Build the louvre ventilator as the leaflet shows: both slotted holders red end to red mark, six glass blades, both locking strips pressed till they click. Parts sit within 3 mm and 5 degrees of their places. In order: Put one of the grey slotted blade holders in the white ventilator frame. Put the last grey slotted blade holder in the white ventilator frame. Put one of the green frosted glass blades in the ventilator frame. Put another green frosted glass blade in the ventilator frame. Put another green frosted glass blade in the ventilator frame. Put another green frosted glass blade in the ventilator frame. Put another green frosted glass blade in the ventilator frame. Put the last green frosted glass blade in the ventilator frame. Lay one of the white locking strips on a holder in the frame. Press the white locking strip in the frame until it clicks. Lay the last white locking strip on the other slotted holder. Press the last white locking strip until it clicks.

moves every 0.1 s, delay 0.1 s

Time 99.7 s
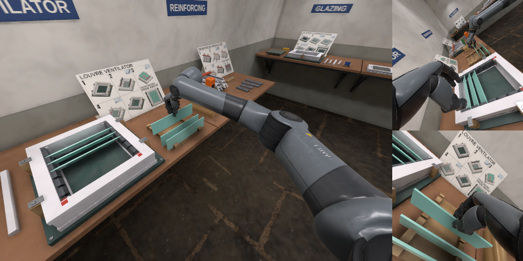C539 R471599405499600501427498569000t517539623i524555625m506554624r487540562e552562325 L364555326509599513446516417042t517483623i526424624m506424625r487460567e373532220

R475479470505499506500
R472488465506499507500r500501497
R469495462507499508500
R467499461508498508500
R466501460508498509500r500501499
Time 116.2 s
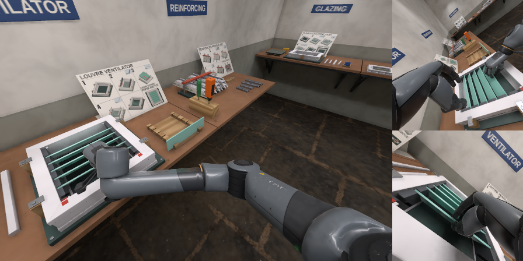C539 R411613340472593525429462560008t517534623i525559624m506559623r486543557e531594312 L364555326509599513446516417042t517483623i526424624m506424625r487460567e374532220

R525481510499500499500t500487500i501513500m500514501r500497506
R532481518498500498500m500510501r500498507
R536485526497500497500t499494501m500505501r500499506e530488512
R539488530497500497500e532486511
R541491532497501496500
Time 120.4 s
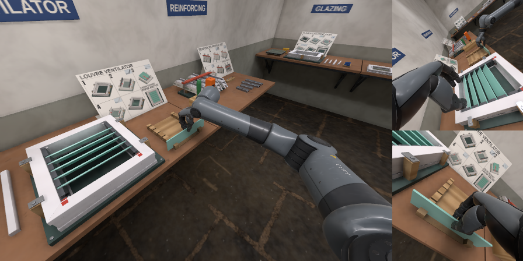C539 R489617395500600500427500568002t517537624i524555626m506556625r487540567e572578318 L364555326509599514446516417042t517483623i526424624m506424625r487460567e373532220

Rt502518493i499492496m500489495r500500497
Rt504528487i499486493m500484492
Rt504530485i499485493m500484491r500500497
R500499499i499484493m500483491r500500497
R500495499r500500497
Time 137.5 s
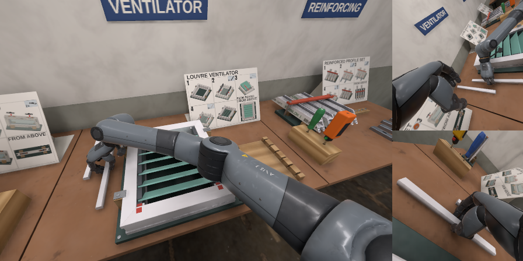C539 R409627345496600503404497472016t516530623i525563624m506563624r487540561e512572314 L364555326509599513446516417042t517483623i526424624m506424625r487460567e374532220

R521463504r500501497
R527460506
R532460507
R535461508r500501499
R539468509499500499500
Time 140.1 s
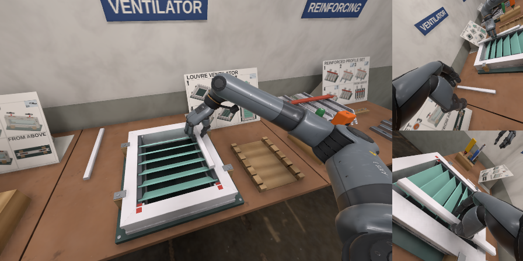C539 R501604366503600503404504472016t516530623i525563624m506563624r487542557e585568315 L364555326509599514446516417042t517483623i526424624m506424625r487460567e373532220

R502501490e508496496
R505502481i499485495m500485493r500501499
R507503475499501500500
R507504475
R506506482
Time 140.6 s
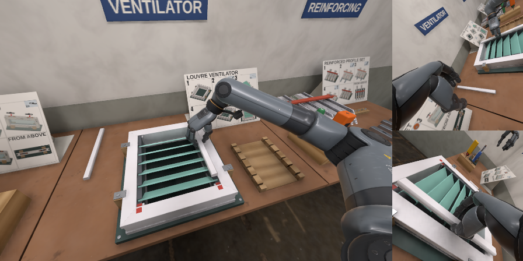C539 R503605357503600503404504473016t516530623i525563624m506563624r486543556e592567310 L364555326509599514446516418042t517483623i526424624m506424625r487460567e373532220

R504507491
R502506498
R500504502
R500504502501500500500
R500504500502500500500
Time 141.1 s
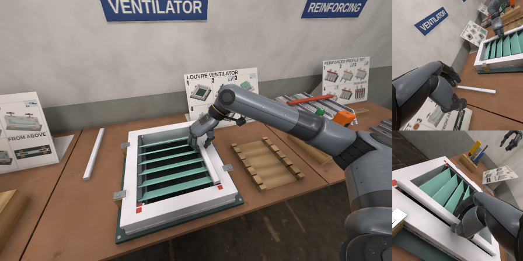C539 R504608355503600503404504473016t516530623i525563624m506563624r486543556e594568308 L364555326509599513446516417042t517483623i526424624m506424625r487460567e373532220

R501503499502500500500
R502502499502500500500
R501503500
hold
hold
hold
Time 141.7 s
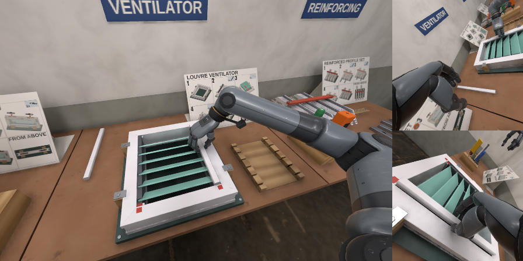C539 R505609355503600506404505473016t516530623i525563624m506563624r486543556e594568308 L364555326509599514446516417042t517483623i526424624m506424625r487460567e373532220

R500500501t505529489i499485494
hold
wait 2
Rt504526490i499486495m500486493
Rt502512496i499494498m500494497
Rt500499500i500501500m500501500
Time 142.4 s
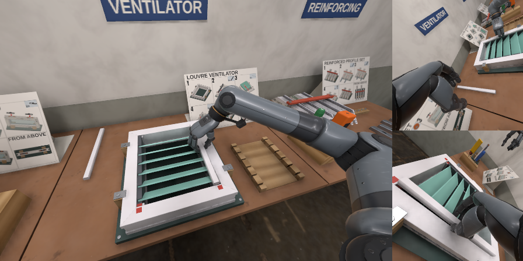C539 R505609355503600506404505473016t517530623i525563624m506562624r486543556e594568308 L364555326509599514446516417042t517483623i526424624m506424625r487460567e373532220

hold
Rt500499500i500502500m500502500
Rt500498500i500502500m500502500
Rt500496500i500503500m500503500
Ri500503500m500503500
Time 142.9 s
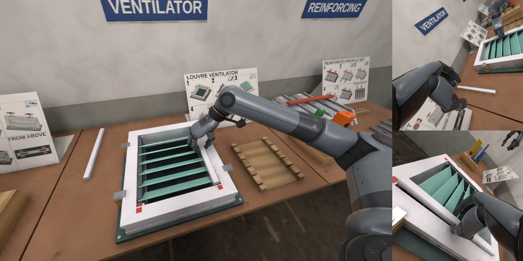C539 R505609355503600506404505473021t517528623i525566624m506565624r486543556e594568308 L364555326509599514446516417042t517483623i526424624m506424625r487460567e373532220

Rt500497500i500501500m500502500
R502501500t500497500
R505502500i500499500
R506502501
R505501501
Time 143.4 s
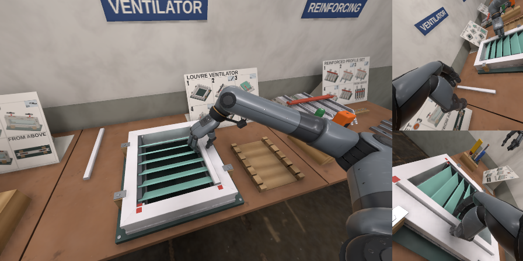C539 R506609355503600506404505473026t517525623i525567624m506568624r486543556e595568307 L364555326509599514446516418042t517483623i526424624m506424625r487460567e374532220

R502497501
R500492500
R502488501501500500500t500501500
R507487502502500499500t500501500r500499502
R510493502503500498500r500499505
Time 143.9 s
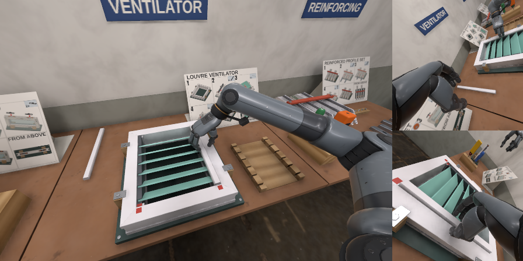C539 R507606355503600506404505473028t517523623i525567624m506568624r486543556e595567307 L364555326509599513446516417042t517483623i526424624m506424625r487460567e373532220

R511500503503500498500t500501500i500501500r500499506
R508506503r500499505
R504509501501500500500r500499505
R501511500r500499504
R501512500r500499503
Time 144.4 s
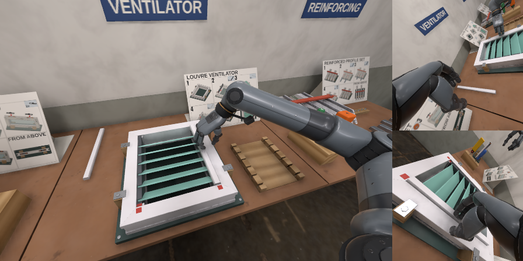C539 R511606356505599510404508473027t517525623i525567624m506568624r487541563e598565305 L364555326509599514446516417042t517483623i526424624m506424625r487460567e373532220

R501513500i500503501
Ri500505502
hold
Ri501508503
Ri501509503
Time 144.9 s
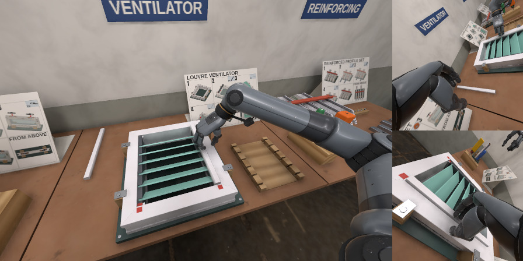C539 R511607357504599511404507473025t517525623i525564623m506568624r487540566e598566306 L364555326509599514446516418042t517483623i526424624m506424625r487460567e374532221

R503513501i501510503
R503515501i501510503
R503516501i501511503
hold
Ri501512503
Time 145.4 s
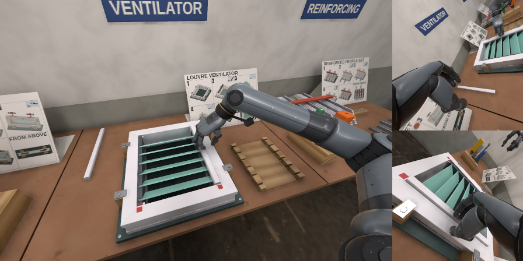C539 R511607357503599511404506473025t517525623i525565624m506568624r487540566e598566306 L364555326509599514446517418042t517483623i526424624m506424625r487460567e374532221

Ri501513503
Rt500499500i501515503m500502500
R502508501t500494500i502522502m500507500 L502504506500501500500
R502496501i502524502 L504510509499503501500
R500490500i502523501r500500501 L507520515499506501500
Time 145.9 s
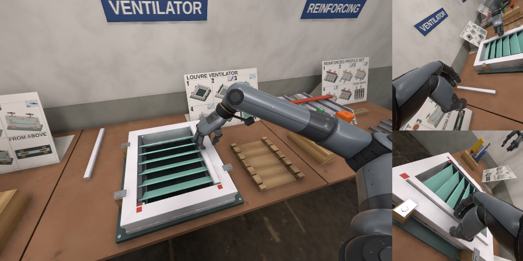C539 R511606357504599510404507473033t517522623i526570625m506572624r487540566e598566306 L364556327509599514445516418042t517483623i526424624m506424625r487460567e373532221

R499488500i501511499 L509528519499510501500
R497485500500501500500i499492499 L511536522499513502500
R494481501500502501500i499487499 L514542526498514503500
R488477502499504502500e493491507 L516545529498515503500
R482474503498507503500i499494500 L516545530499515503500
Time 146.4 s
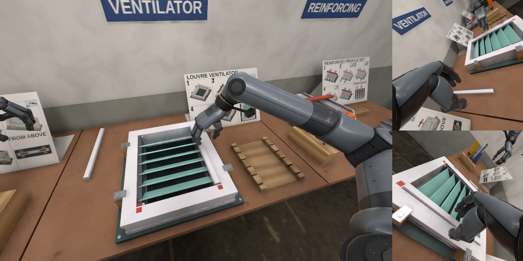C539 R508596357504599509403506476041t517518623i526577625m506575624r487540567e596563307 L372577340508599509426512434042t517483623i526424624m506424625r487460567e370546237

R475472503498509505500 L516545529499515503500
R470473503498511506500 L516545528499515503500
R471476503498511507500 L515545527499515503500e511521540
R475480503498509506500 L515544527499515503500e515517540
R482485502499507504500 L515543526499514503500
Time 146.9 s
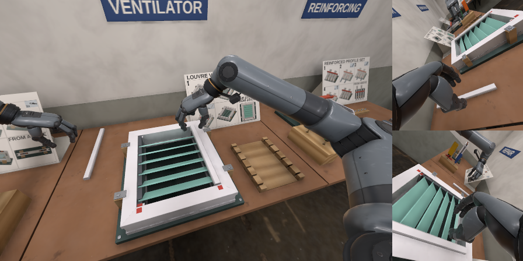C539 R493583359495600506400496495040t517518623i526575625m506575624r487540567e589560313 L381601355505600505409507458042t517483623i526424624m506424625r487460567e375558260

R489490501500504503500 L513541523499512503500
R494495500500502502500 L510535517500509502500
L507529511501506502500
L504519505501503502500
L501511502500501501500
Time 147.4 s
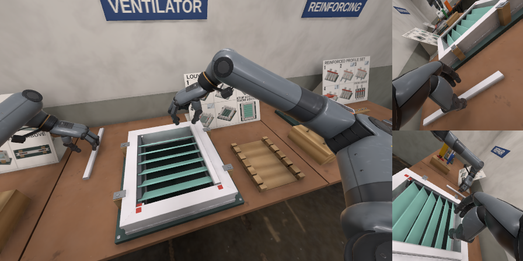C539 R490580359493600505400493499040t517518623i526575625m506575624r487540567e588560314 L385619363502600504404503473042t517483623i526424624m506424625r487460567e383566273

L500505500
L500502500
hold
hold
hold
L499504504500501500500t500496500i500503500m500504500
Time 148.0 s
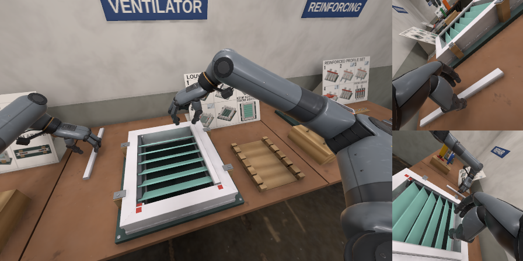C539 R490580359493600506400493499040t517518623i526575625m506575624r487540567e588560314 L386620363502600504404503473042t517483623i526424624m506424625r487460567e384566274

L499509508500502500500t500495500i500504500m500505500
R500500501 L500513507500502500500
L500516504t499500500i500499500m500501499
L500516502501501500500t500494499i500502500m500503499r500500499
L499513500t500499500i500501500m500501500r500500501
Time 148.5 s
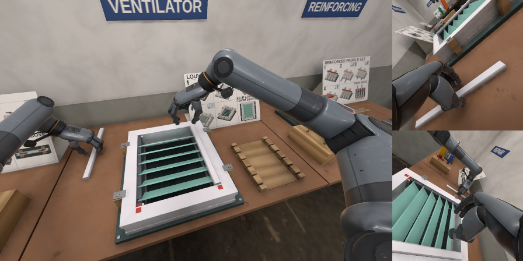C539 R490580359493600505400493499040t517518623i526575625m506575624r487540567e588560314 L385626366503600504403504475034t517479623i526427624m506429624r487460567e389568279

L500508500t500497500m500502500r500500499
Lt501490499i500505500m500505499r500500498
L500501500t500501500i500500501m500501500r500499500
Lt500502501i500500501m500498501r500500501
Lt499507501i500499500
